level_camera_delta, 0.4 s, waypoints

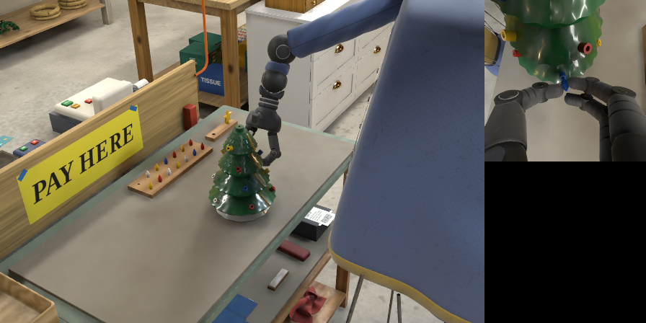R 3 982 1507, -27 86 -44, -86 -1 51, 3, tips 0 -14 158, 15 13 160, -15 10 160. Base. Camera 1070, -2 54 84, 100 3 0

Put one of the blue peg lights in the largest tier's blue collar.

R501505499501500499498t500501499i500498499m500501501 B500501500
